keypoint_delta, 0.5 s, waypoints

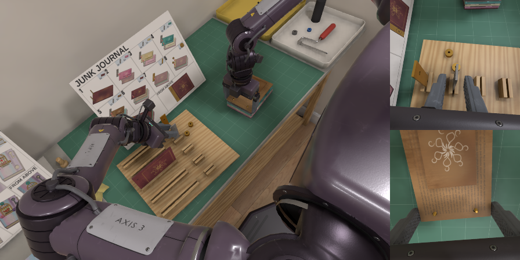R 62 780 576, 0 100 -1, 78 0 -62, 105. L -178 736 449, 48 77 43, 67 0 -74, 26. Base. Camera 831, -11 85 51, 99 13 0

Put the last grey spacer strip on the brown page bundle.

R500511500496500505504500497 L500500500483500519517500480 B500500500
